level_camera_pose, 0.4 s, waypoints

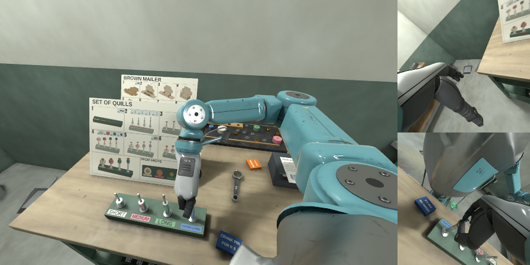R -20 370 200, 0 100 0, -18 0 -98, 6, tips 17 31 107, 18 61 108, 6 44 66. L -465 309 37, 0 100 0, 72 0 -70, 96, tips 15 12 123, 21 -106 124, 4 -106 125. Base. Head -46 36. Camera 1309, 0 59 81, 100 0 0
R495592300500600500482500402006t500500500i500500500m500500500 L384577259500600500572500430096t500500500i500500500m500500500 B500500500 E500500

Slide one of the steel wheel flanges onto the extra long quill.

R495595300500600500482500402000t500502499i501496498 B501500500 E501500
